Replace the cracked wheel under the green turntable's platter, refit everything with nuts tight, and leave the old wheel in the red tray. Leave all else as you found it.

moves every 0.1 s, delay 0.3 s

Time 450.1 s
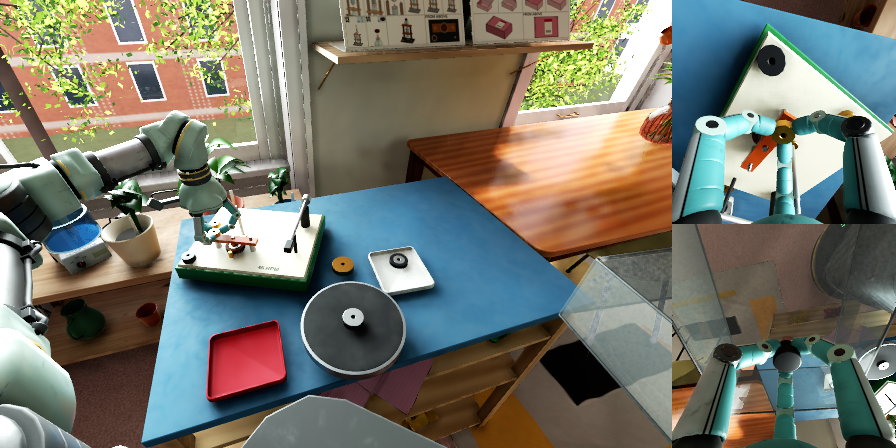C538 R616557281500600500409500541015t500487644i514510644m487510645e638524220 L432612385500600500416500554020t500518632i516491632m485492632e393555325 E524538

Rt503528480 L499474498501499500500
Rt503528480 L493473500500490500500
Rt503528480 L482481502500475500500
Rt503528480 L472501504500463500500
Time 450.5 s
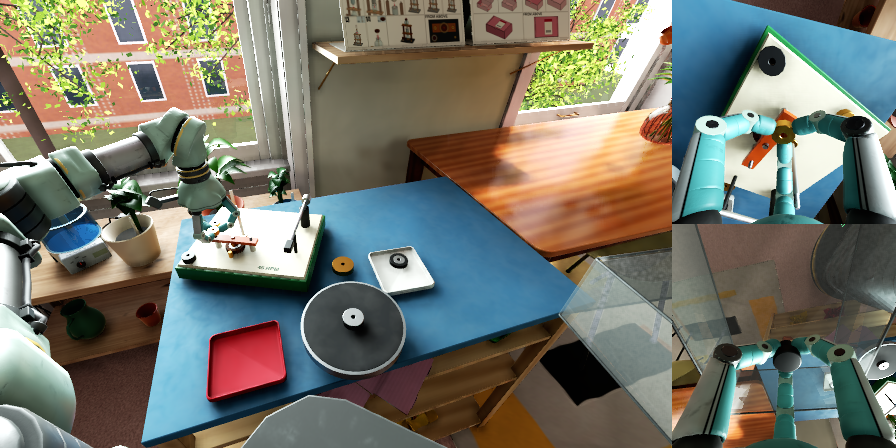C538 R616557281500600500409500541015t500487644i514510644m487510645e638524220 L431610385500600500416500554020t500518632i516491632m485492632e393554325 E524538

Rt503528480 L468525504500459500500
Rt503528480 L472540504500465500500
Rt503528480 L481544502500476500500
Rt503528480 L490537501
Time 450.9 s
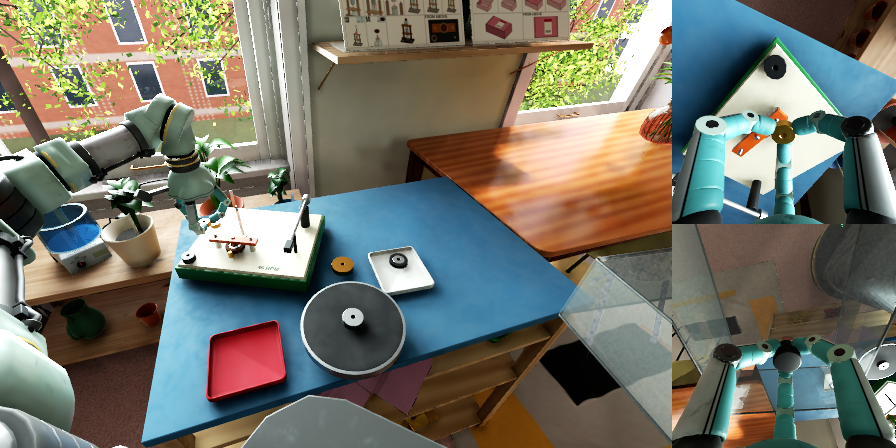C538 R616557281500600500409500541015t500487644i514510644m487510645e638524220 L425607386500600500404500527020t500518632i516491632m485492632e392554324 E524538

Rt503528480 L496526499
Rt503528480 L499516498
Rt503528480 L499508499501499500500
Rt503528480 Lt500498499i496503498m504501498
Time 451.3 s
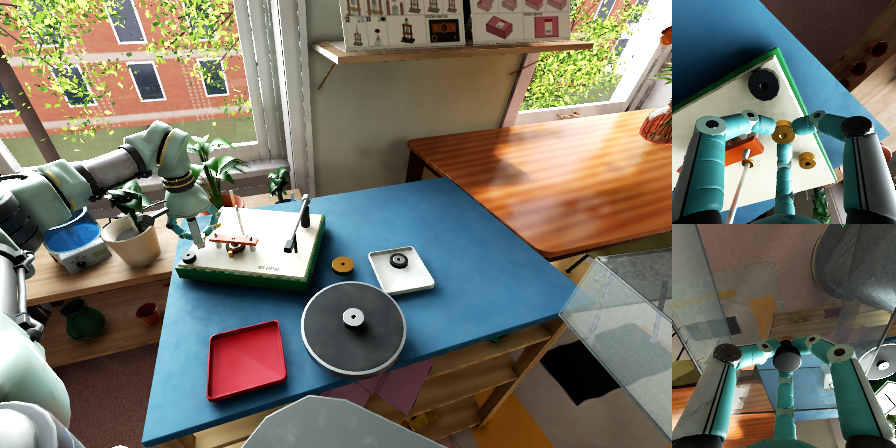C538 R616557281500600500409500541015t500487644i514510644m487510645e638524220 L421618387500600500400500507020t500518632i516491632m485492632e391558323 E524538

Rt503528480 L500499499t500500501i499500500m501500500
Rt503528480 Lt500502500i501499500m499499500
Rt503528480 Lt500503500i502499500m498499500
Rt503528480 Lt500504499i503498499m497498499
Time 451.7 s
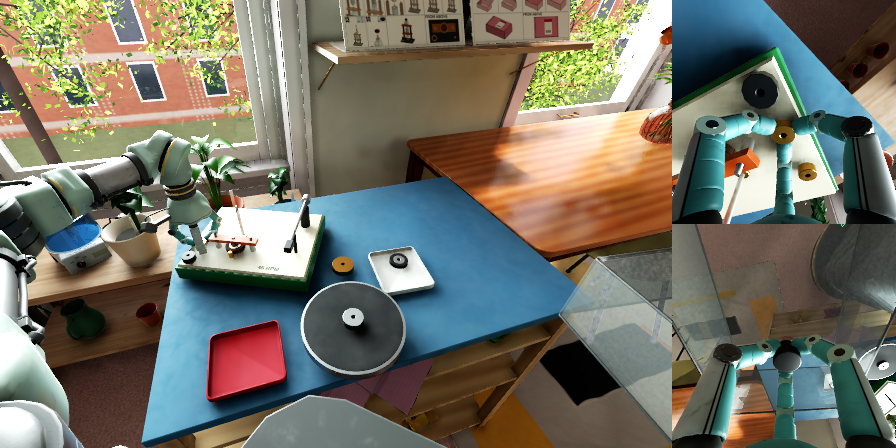C538 R616557281500600500409500541015t500487644i514510644m487510645e638524220 L420622387500600500400500506021t500518632i516491632m485492632e391559323 E524538

Rt503528480 Lt500504500i504498500m495497500
Rt503528480
Rt503528480
Rt503528480 Lt500501500m499499500
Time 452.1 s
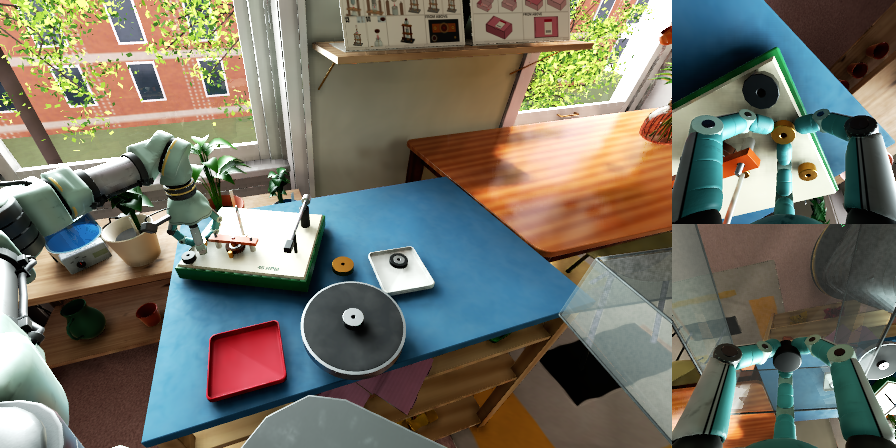C538 R616557281500600500409500541015t500487644i514510644m487510645e638524220 L420622387500600500400500506027t500522632i519489632m482490632e391559322 E524538

Rt503528480 L500493499500501500500t500505500i505497500m496497500
Rt503528480 L500482499500502500500t500505500
Rt503528480 L503470499500512500500
Rt503528480 L508460498500528500500i501499500
Rt503528480 L513459498500545500500
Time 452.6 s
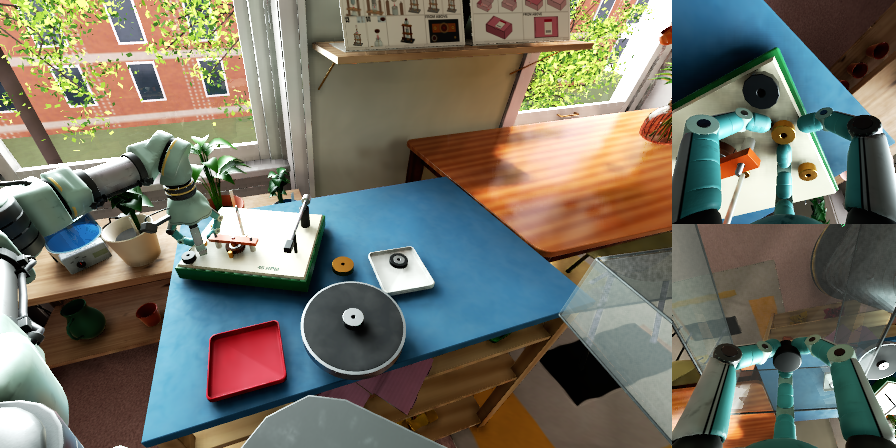C538 R616557281500600500409500541015t500487644i514510644m487510645e638524220 L420621387500600500400500506035t500526632i522487633m478487632e391559322 E524538

Rt503528480 L517465497500557500500
Rt503528480 L518472498500564500500e509483507
Rt503528480 L518478498500567500500e509484507
Rt503528480 L518480498500568500500
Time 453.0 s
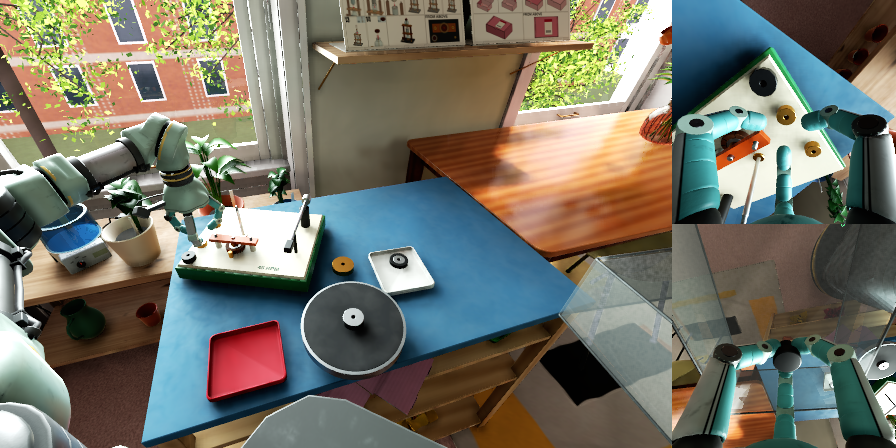C538 R616557281500600500409500541015t500487644i514510644m487510645e638524220 L422612387500600500404500527043t500529633i525485633m475485633e391556323 E524538

Rt503528480 L519481497500569500500
Rt503528480 L519480497500569500500
Rt503528480 L519480497500569500500
Rt503528480 L519481497500569500500
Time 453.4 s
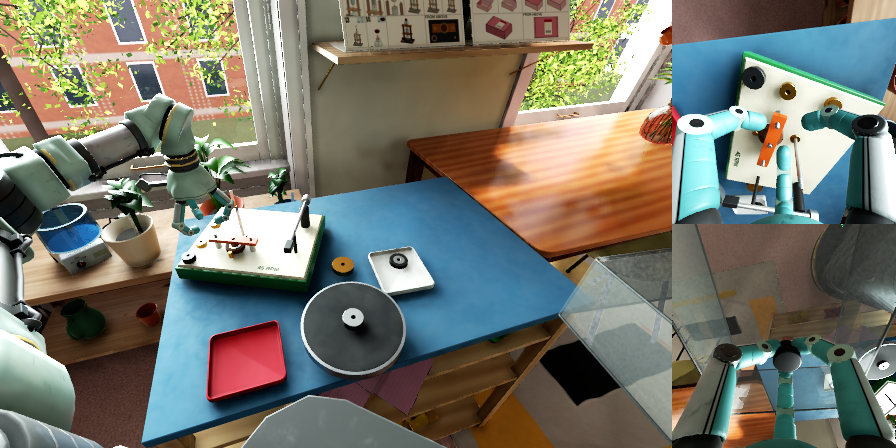C538 R616557281500600500409500541015t500487644i514510644m487510645e638524220 L428605386500600500442500581043t500529633i525485633m475485633e393551325 E524538

Rt503528480 L519481497500569500500
Rt503528480 L519483498501569500500
Rt503528480 L519485498501569500500
Rt503528480 L518500498500564500500
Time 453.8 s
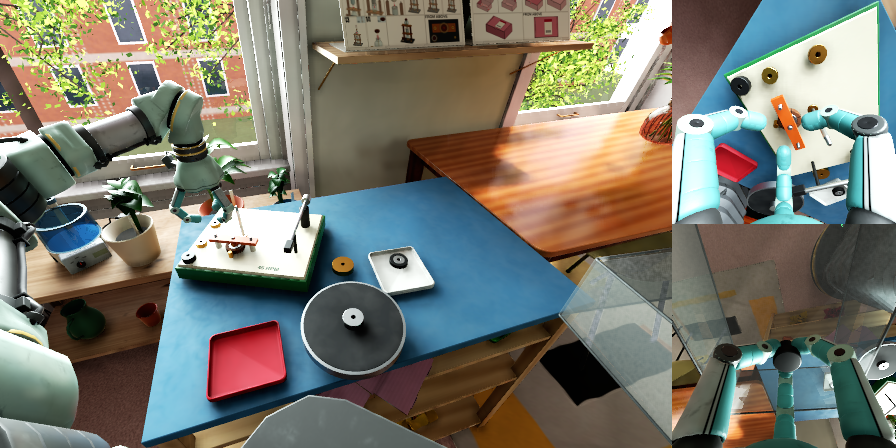C538 R616557281500600500409500541015t500487644i514510644m487510645e638524220 L433599386500600500510500599043t500529633i525485633m475485633e395547326 E524538

Rt503528480 L516522498500556500500
Rt503528480 L511543498500542500500
Rt503528480 L506555498500526500500
Rt503528480 L502552498
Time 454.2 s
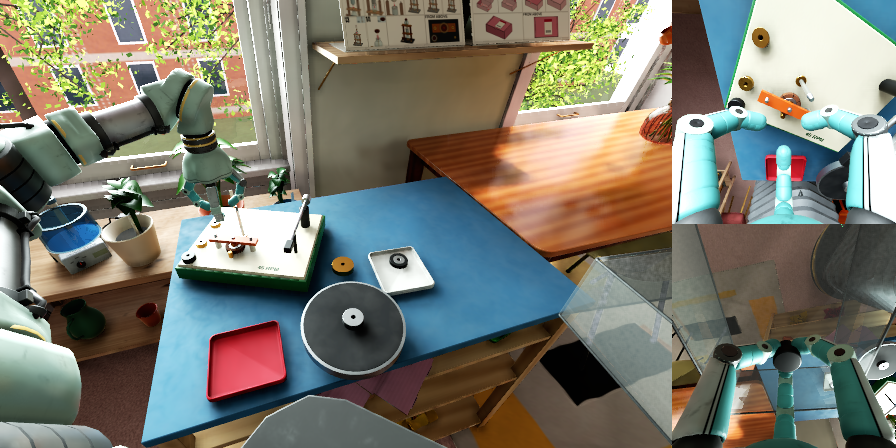C538 R616557281500600500409500541015t500487644i514510644m487510645e638524220 L439595385500600500573500569043t500529633i525485633m475485633e398543328 E524538

Rt503528480 L500541498
Rt503528480 L500526498t500494500i496502500m504503500
Rt503528480 L500514499
Rt503528480 L500506499t500495500i496502500m504503500
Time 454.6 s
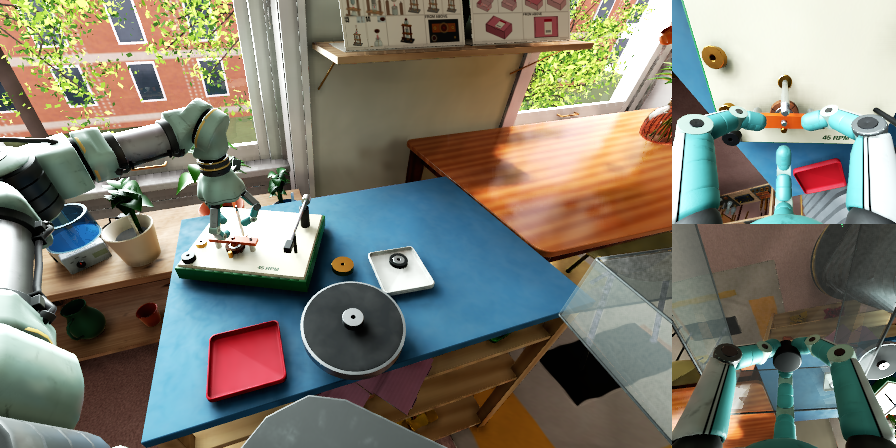C538 R616557281500600500409500541015t500487644i514510644m487510645e638524220 L442611385499600500593501538043t500529633i525485633m475485633e399550329 E524538

Rt503528480 Lt500497500i496503500m504502500
Rt503528480 Lt500498500i496503500m504502500
Rt503528480 Lt500497500i496503500m500499500
Rt503528480 Lt500497500i496502500
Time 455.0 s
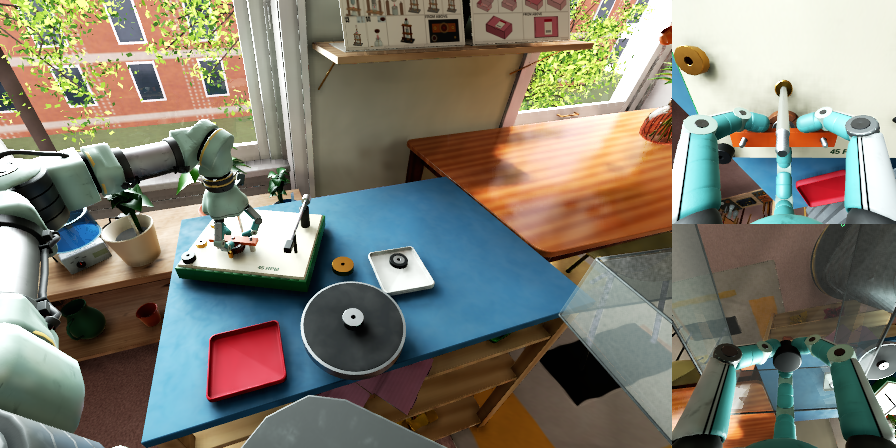C538 R616557281500600500409500541015t500487644i514510644m487510645e638524220 L442616385500600500593500537034t500524633i522487632m478488633e399551329 E524538

Rt503528480 Lt500496500i495502500
Rt503528480 Lt500501499i499500499m503502499
Rt503528480 Lt500501499i498500499m505503498
Rt503528480
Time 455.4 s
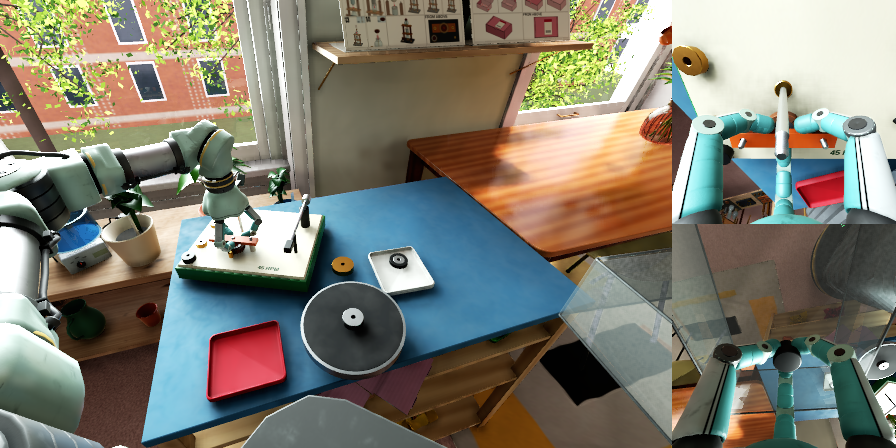C538 R616557281500600500409500541015t500487644i514510644m487510645e638524220 L442616385500600500593500537027t500520633i517491633m479487633e399551330 E524538

Rt503528480 Lt500498499i497501498
Rt503528480
Rt503528480
Rt503528480 Li498500499
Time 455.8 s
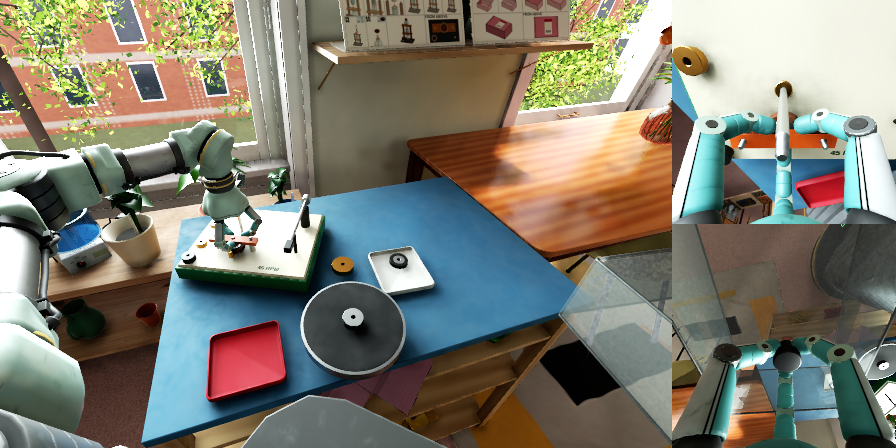C538 R616557281500600500409500541015t500487644i514510644m487510645e638524220 L442616385500600500593500537026t500521632i516491632m480488633e399552329 E524538

Rt503528480
Rt503528480
Rt503528480 L499496499
Rt503528480 L499491499
Rt503528480 L499480499
Rt503528480 L499465499500499500500
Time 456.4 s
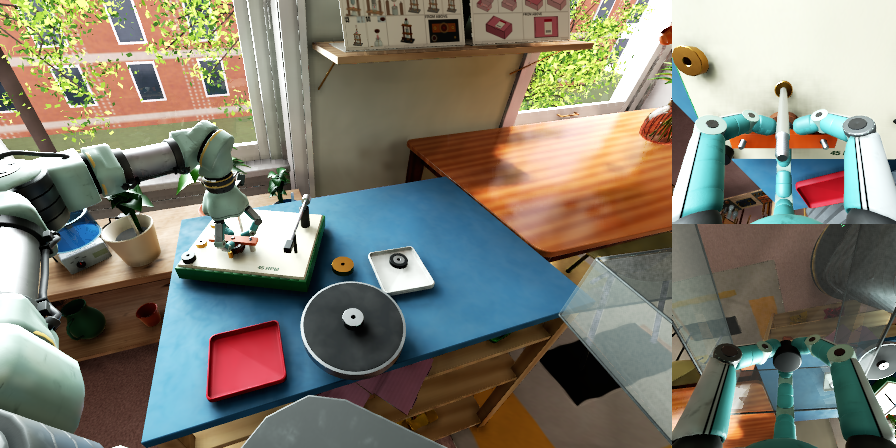C538 R616557281500600500409500541015t500487644i514510644m487510645e638524220 L442616385500600500593500537025t500520632i516492632m480488633e399552329 E524538

Rt503528480 L495451501500490500500
Rt503528480 L487443505500475500500
Rt503528480 L479449509500458500500
Rt503528480 L472464512500445500500
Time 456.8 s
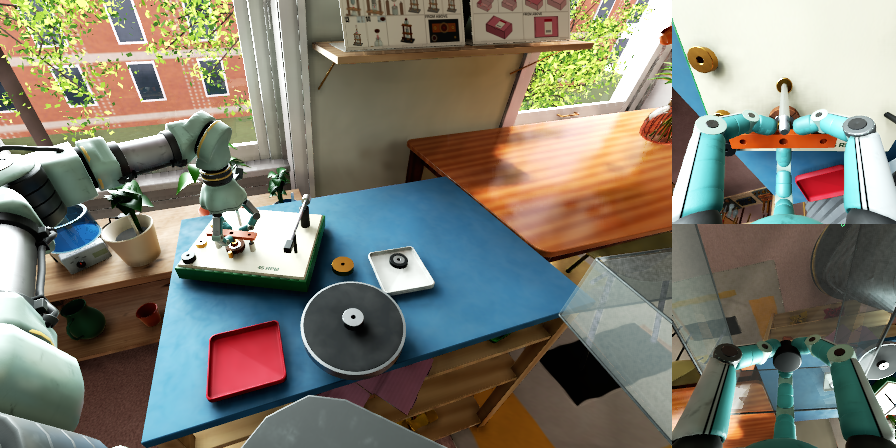C538 R616557281500600500409500541015t500487644i514510644m487510645e638524220 L442609385500600500592500539025t500520632i516492632m480488633e399548329 E524538

Rt503528480 L468480514500437499500
Rt503528480 L466491515500433500500
Rt503528480 L465498515500431500500
Rt503528480 L465504515500430500500
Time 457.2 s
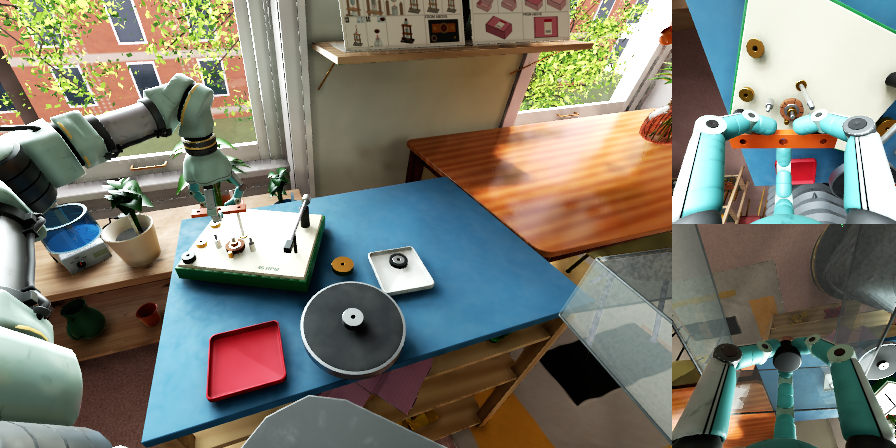C538 R616557281500600500409500541015t500487644i514510644m487510645e638524220 L436597388500600500569500572025t500520632i516492632m480488633e398544329 E524538

Rt503528480 L468518514500436500500
Rt503528480 L473538512500446500500
Rt503528480 L480553508500461500500
Rt503528480 L488559504
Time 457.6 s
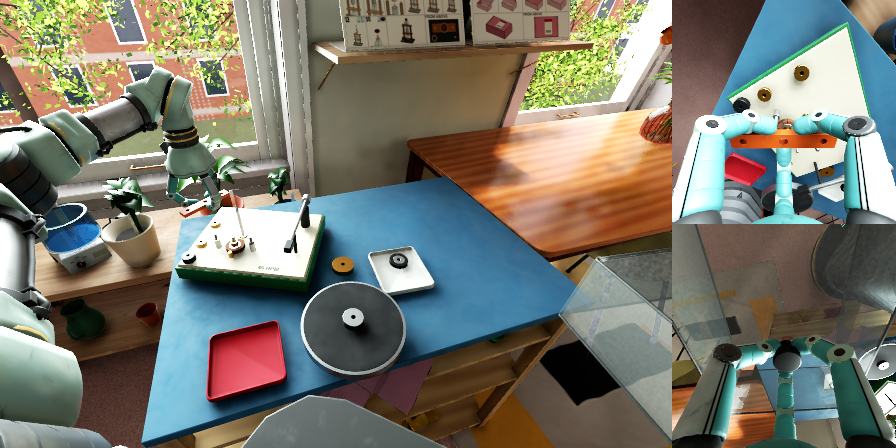C538 R616557281500600500409500541015t500487644i514510644m487510645e638524220 L426596393500600500505500600025t500520632i516492632m480488633e398545328 E524538

Rt503528480 L494552501501489501500
Rt503528480 L498538499
Rt503528480 L499523499
Rt503528480
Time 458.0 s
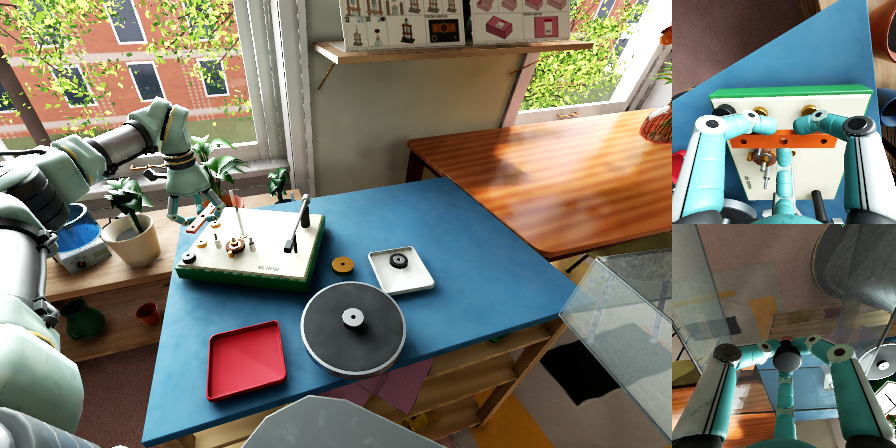C538 R616557281500600500409500541015t500487644i514510644m487510645e638524220 L420613396500600499464501593025t500520632i516492632m480488633e398554329 E524538

Rt503528480 Li499500500m502501499
Rt503528480 Lt500501500i499500500m501500500
Rt503528480 Lt500502500i501499500m499499500
Rt503528480 Lt500503500i503498500m497499500
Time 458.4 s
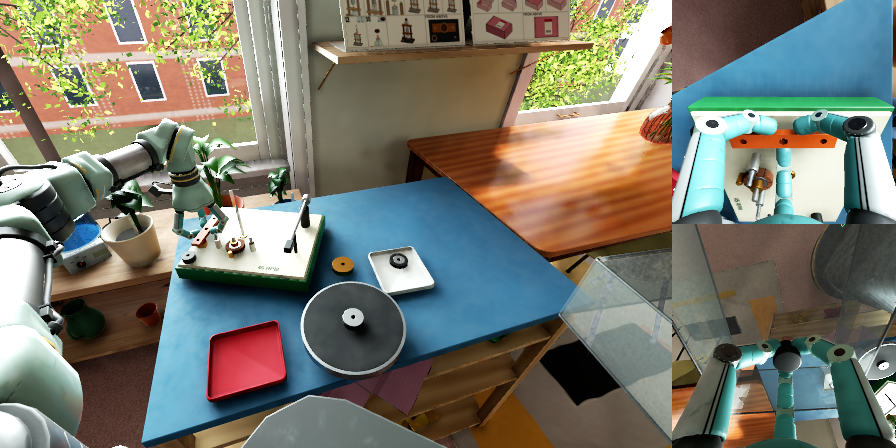C538 R616557281500600500409500541015t500487644i514510644m487510645e638524220 L420619396500600500463500593025t500520632i516492632m480488633e398557329 E524538

Rt503528480 Lt500504500i504497500m496498500
Rt503528480 Lt500506500i507495500m494497500
Rt503528480 Lt500506501m497498500
Rt503528480 Li505497501m499500500
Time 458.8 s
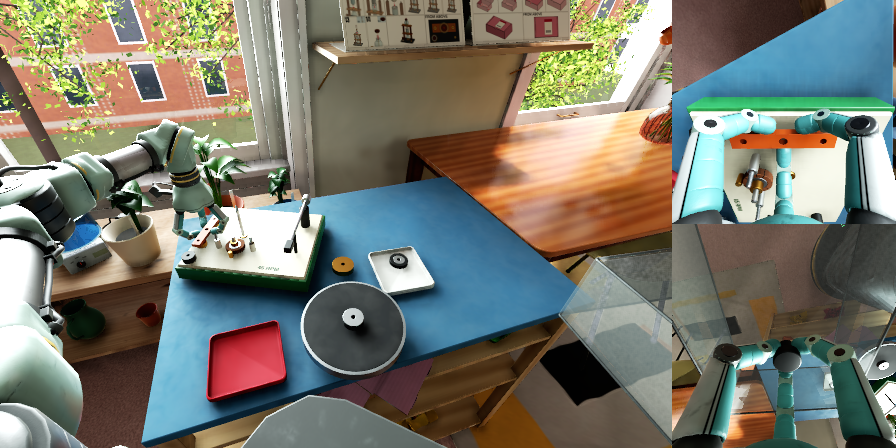C538 R616557281500600500409500541015t500487644i514510644m487510645e638524220 L420620396500600500463500593031t500523632i519490632m477487633e398557329 E524538

Rt503528480
Rt503528480 L500492498
Rt503528480 L500482498
Rt503528480 L503466496500497499500i500499500
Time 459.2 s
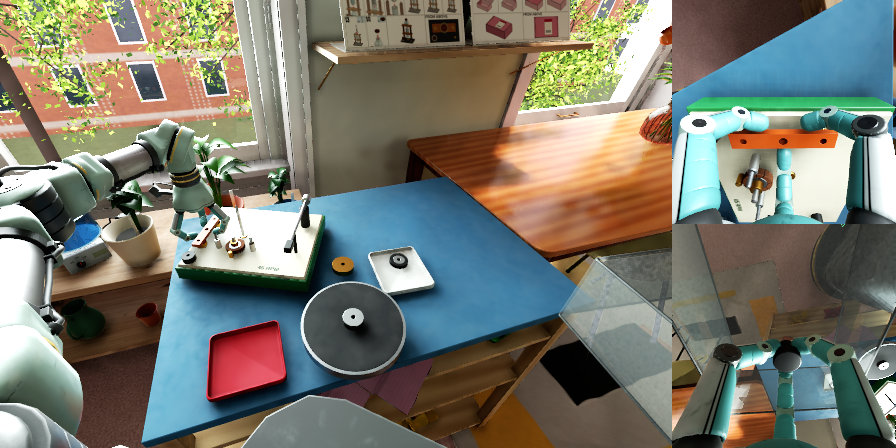C538 R616557281500600500409500541015t500487644i514510644m487510645e638524220 L420620396500600500463500593042t500529633i524487632m474485633e398557329 E524538

Rt503528480 L509451493500494499500e502478502
Rt503528480 L522447486500486500500t500493500i495502500m505502500e501477500
Rt503528480 L538455477500476500500t500494500e501481500
Rt503528480 L550476470500468500500i496503500m505503500
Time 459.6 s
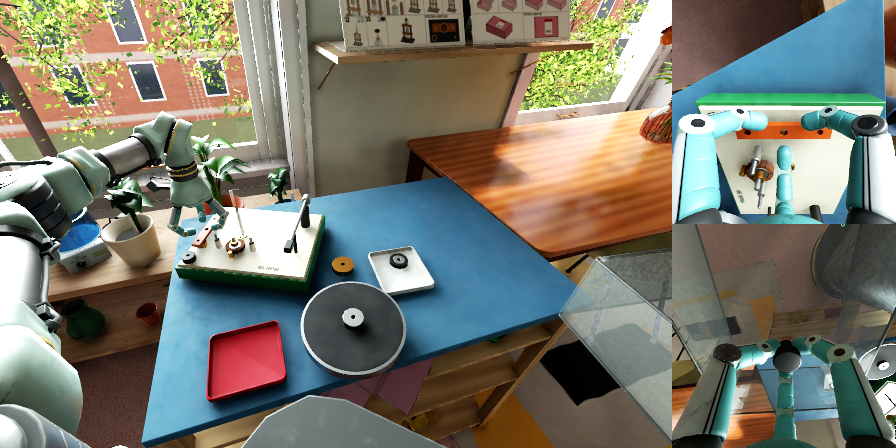C538 R616557281500600500409500541015t500487644i514510644m487510645e638524220 L420614396500600500462500592042t500529633i525486633m474486633e398555329 E524538

Rt503528480 L555500467500464500500t500500499i499501500m502501500
Rt503528480 L548522470499469500500t500500499i497502498m503502498
Rt503528480 L534539478499477500500t500499500i498501500m502501500
Rt503528480 L520543487t500499500i497501499m503502499
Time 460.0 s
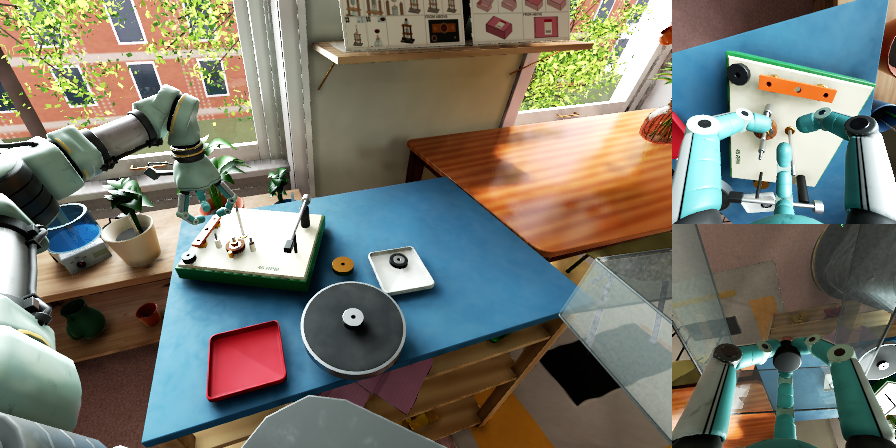C538 R616557281500600500409500541015t500487644i514510644m487510645e638524220 L433602389500600501437499578031t500523633i520488633m480488633e397550328 E524538

Rt503528480 L509537493500493499500t500497498i495503497m506504497
Rt503528480 L504525496t500496500i496502500m504502500
Rt503528480 L500513498t500496501m503502501
Rt503528480 Li498501502m502501502
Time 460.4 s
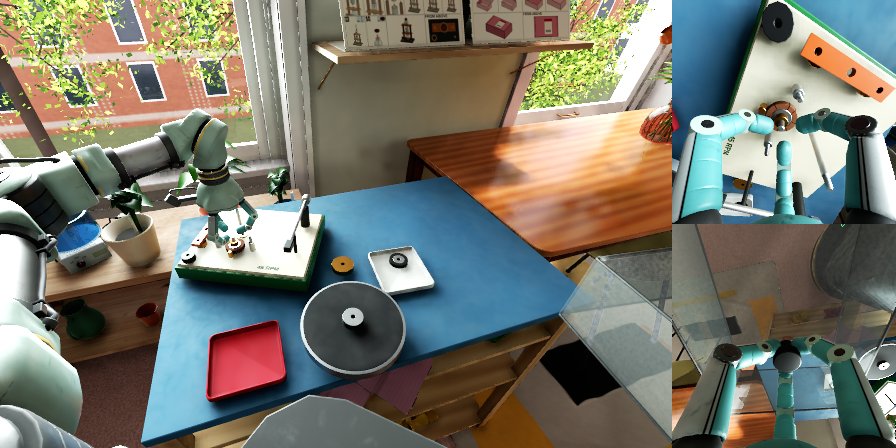C538 R616557281500600500409500541015t500487644i514510644m487510645e638524220 L442614383499600500423500564025t500522632i517490631m483490631e397555328 E524538

Rt503528480 L500501499t500496501i497502501m504502501
Rt503528480 L500500499t500496500i496502500m504502500
Rt503528480 Lt500495500i501500500m501500500
Rt503528480 Lt500499499i498501499m502501498
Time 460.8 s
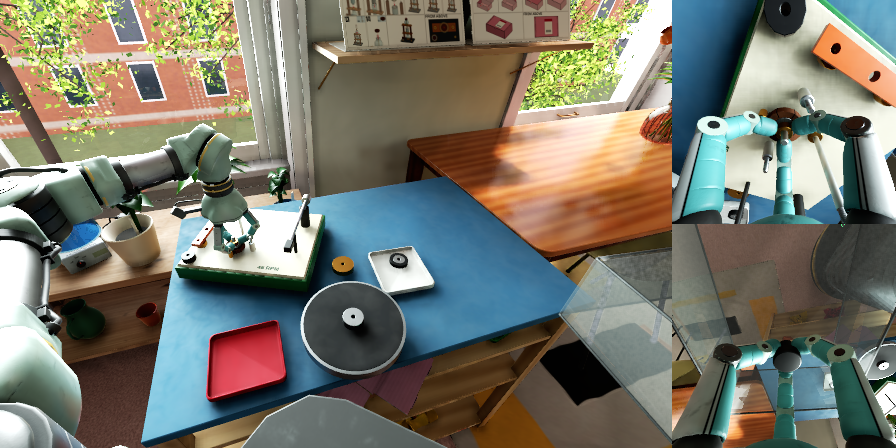C538 R616557281500600500409500541015t500487644i514510644m487510645e638524220 L442618383500600500422500563017t500517633i514492632m487492633e397557328 E524538

Rt503528480 Lt500497497i494503496m506504495
Rt503528480 Lt500495496i490506494m509506494
Rt503528480 Lt500494496m509506494
Rt503528480
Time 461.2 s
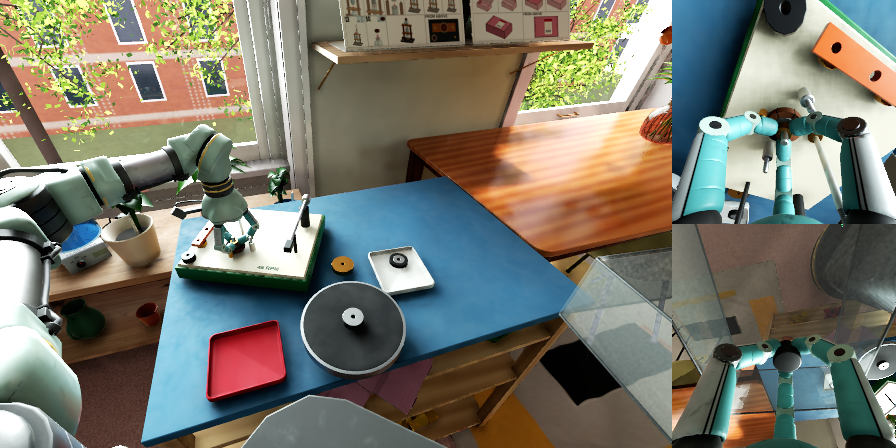C538 R616557281500600500409500541015t500487644i514510644m487510645e638524220 L442618383500600500422500563014t500515632i513492632m488493632e397557328 E524538

Rt503528480 L499496499
Rt503528480 L499492499
Rt503528480 L499482499
Rt503528480 L499469498
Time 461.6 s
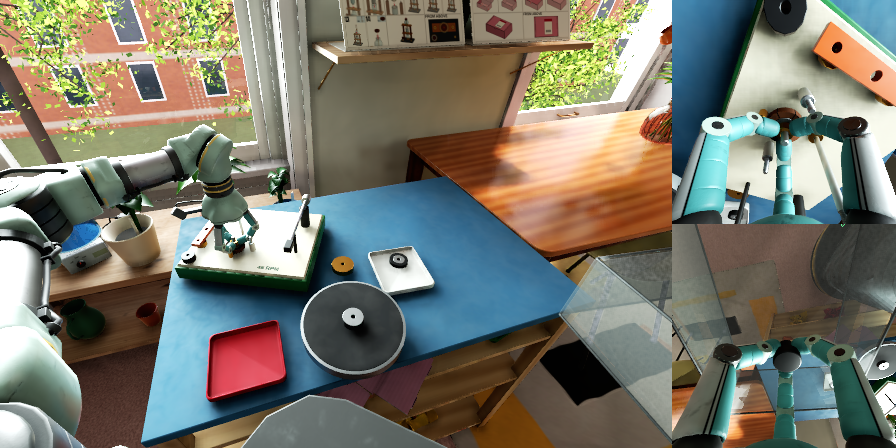C538 R616557281500600500409500541015t500487644i514510644m487510645e638524220 L442618383500600500423500563013t500515632i512493632m488493632e397557328 E524538

Rt503528480 L498470487
Rt503528480 L495487468
Rt503528480 L494510458
Rt503528480 L494528461
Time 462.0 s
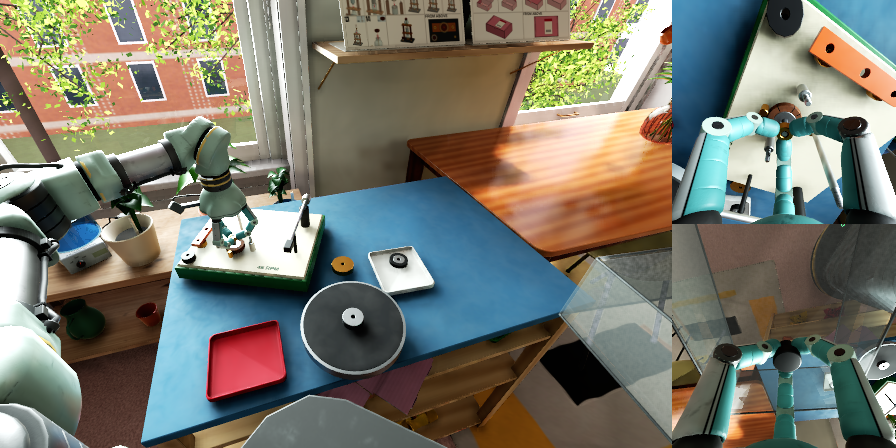C538 R616557281500600500409500541015t500487644i514510644m487510645e638524220 L442611383500600500422500563013t500515632i512493632m488493632e397555328 E524538

Rt503528480 L496532473
Rt503528480 L498528485
Rt503528480 L499518493
Rt503528480 L500510497
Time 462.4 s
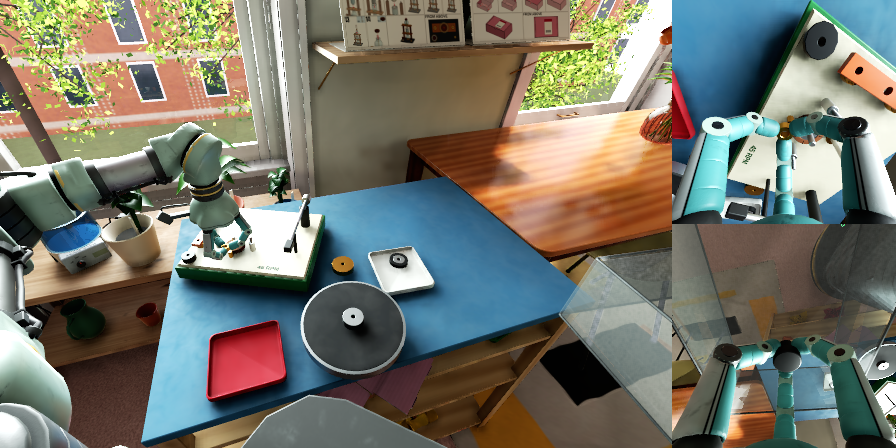C538 R616557281500600500409500541015t500487644i514510644m487510645e638524220 L441616372500600501423500563013t500515632i512493632m488493632e390557322 E524538

Rt503528480 Lt500497498i496502497m504503497
Rt503528480 L500500499t500500501i499500500m501500500
Rt503528480 Lt500501500i501499500m499499500
Rt503528480 Lt500503500i502499500m498499500
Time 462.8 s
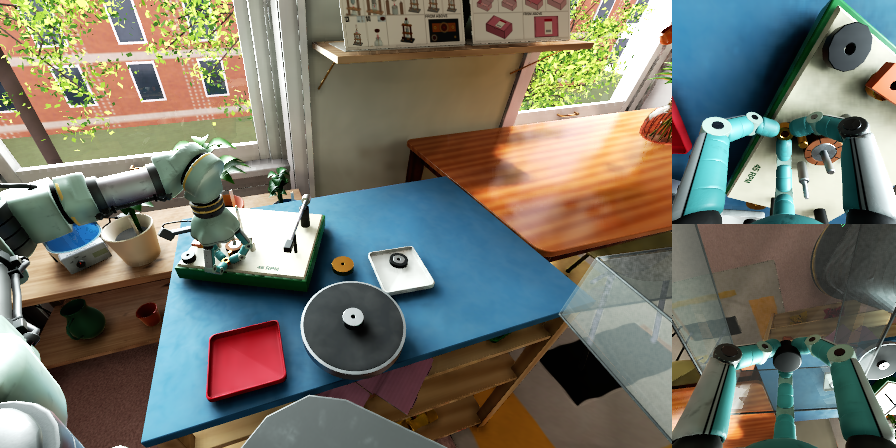C538 R616557281500600500409500541015t500487644i514510644m487510645e638524220 L440621370500600500423500563013t500515632i512493632m488493632e389558321 E524538

Rt503528480 L499499499t500504500i503498500m497498500
Rt503528480 Lt500504500i503498500m496498500
Rt503528480 Lt500502500i503498500m496498500
Rt503528480 Li502499500
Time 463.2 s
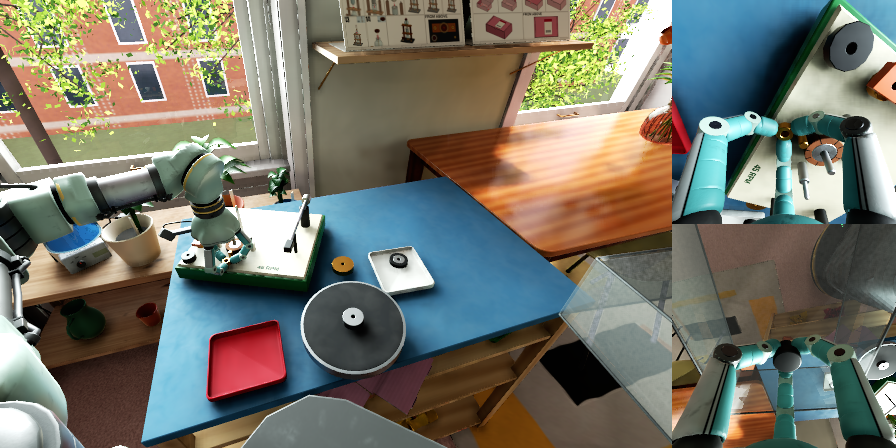C538 R616557281500600500409500541015t500487644i514510644m487510645e638524220 L440621371500600500423500563017t500518632i514492632m487492632e389559321 E524538

Rt503528480
Rt503528480 L500493499t500507500i507496500m493496500
Rt503528480 L500482499t500512501i511494501m489494501
Rt503528480 L500466499500501500500
Rt503528480 L500450500500502500500i506497501
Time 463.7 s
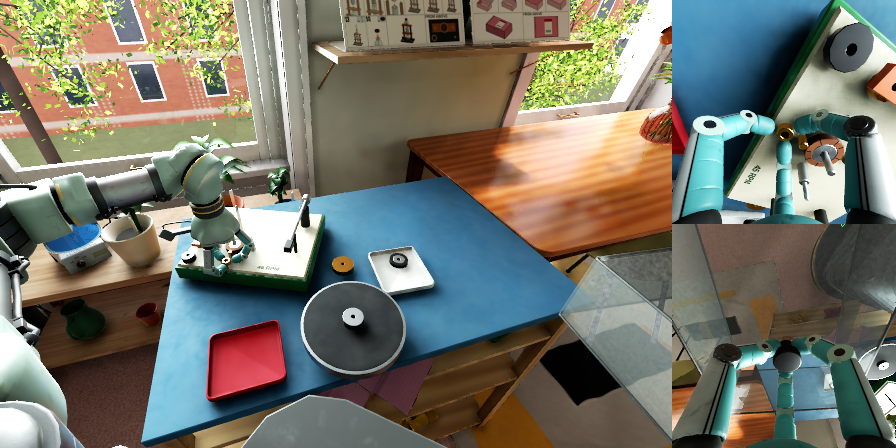C538 R616557281500600500409500541015t500487644i514510644m487510645e638524220 L440621370500600500423500563025t500521633i517489632m482490632e389558321 E524538

Rt503528480 L500440503500508500500
Rt503528480 L501438509500518500500
Rt503528480 L502444514500528500500
Rt503528480 L502453519500536500500
